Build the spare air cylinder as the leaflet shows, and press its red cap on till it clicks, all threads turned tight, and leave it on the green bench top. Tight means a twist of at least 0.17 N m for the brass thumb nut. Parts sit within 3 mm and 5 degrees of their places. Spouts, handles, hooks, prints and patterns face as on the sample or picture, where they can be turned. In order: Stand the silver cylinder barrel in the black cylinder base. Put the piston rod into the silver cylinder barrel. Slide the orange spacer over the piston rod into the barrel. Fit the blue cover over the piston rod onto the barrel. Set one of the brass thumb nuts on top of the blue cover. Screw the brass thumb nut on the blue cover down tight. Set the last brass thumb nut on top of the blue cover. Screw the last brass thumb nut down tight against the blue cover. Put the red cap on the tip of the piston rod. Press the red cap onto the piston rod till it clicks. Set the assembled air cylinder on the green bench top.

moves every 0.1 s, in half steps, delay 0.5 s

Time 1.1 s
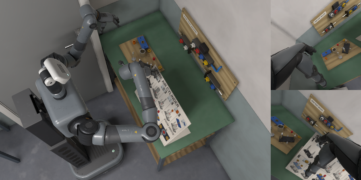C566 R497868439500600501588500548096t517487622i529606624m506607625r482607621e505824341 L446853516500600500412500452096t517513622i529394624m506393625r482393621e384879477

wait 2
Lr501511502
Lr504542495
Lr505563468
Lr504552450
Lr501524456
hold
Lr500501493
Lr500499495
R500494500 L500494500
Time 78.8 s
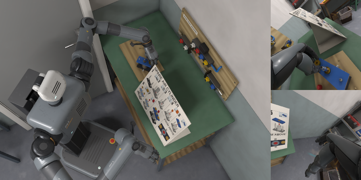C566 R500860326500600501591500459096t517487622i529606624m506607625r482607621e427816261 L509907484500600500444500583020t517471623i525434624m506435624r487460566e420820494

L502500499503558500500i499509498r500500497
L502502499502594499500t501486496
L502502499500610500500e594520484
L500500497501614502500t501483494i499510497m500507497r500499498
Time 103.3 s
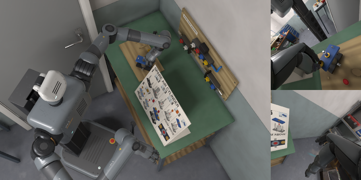C566 R500860326500600501591500459096t517487622i529606624m506607625r482607621e427816261 L509905484500600500571500570008t517465623i525441625m506441624r487460566e448828488

L498500501500416500500
L499498498499438498500
L499498498499462498500
L500500500499482498500
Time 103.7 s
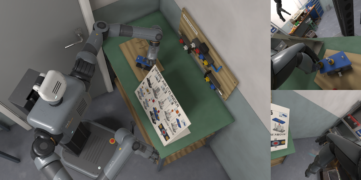C566 R500860327500600500591500459096t517487622i529606624m506607625r482607621e427816261 L509905484500600500513500599008t517466623i525441625m506441624r487460567e435826492

hold
hold
hold
hold
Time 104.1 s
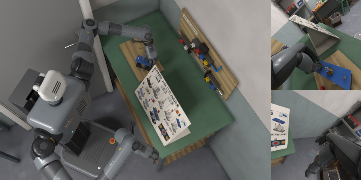C566 R500860327500600500591500459096t517487622i529606624m506607625r482607621e427816261 L508905484499600500455500589008t517465623i525441625m506441624r487460567e421823494

L499500498t500506500i501494500m500495500
Lt500511500i501489500m500489500
Lt500513500i501487500m500487500
hold
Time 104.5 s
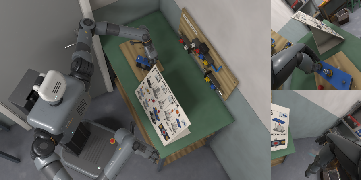C566 R500860327500600500591500459096t517487622i529606624m506607625r482607621e427816261 L508905484500600499448501586008t517465623i525441625m506441624r487460567e418822494

hold
hold
hold
hold
hold
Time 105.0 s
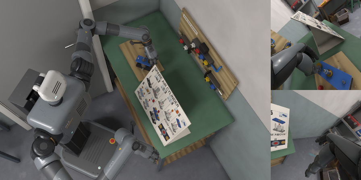C566 R500860327500600500591500459096t517487622i529606624m506607625r482607621e427816261 L508905484500600499448501586027t517475624i525431625m506431624r487460567e418822494

hold
L500490500
L500480500e493498500
L499476498e489506498
L499480498e489506498
L500488500e494504499
